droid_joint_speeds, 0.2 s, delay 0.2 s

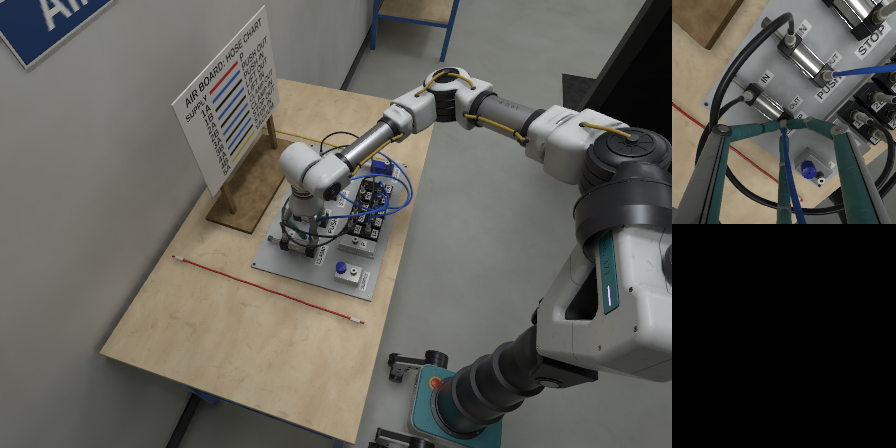R joints 72 42 -88 101 75 -83 -131, 577 -183 942, 0 1 -100, -98 -18 0, 14, tips 0 -14 199, 12 3 199, -12 7 199. Torso joints 491. Base. Camera 331 331 1841, 18 -53 -83, -95 -31 -1

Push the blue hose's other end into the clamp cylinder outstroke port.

[0.13, 0.09, 0.07, 0.08, 0.14, -0.13, -0.03, 0.87, 0.000, 0.000, 0.000, 0.000, 0.000, 0.000, 0.008, -0.003, -0.002, 0.001, 0.000, 0.000, 0.00]
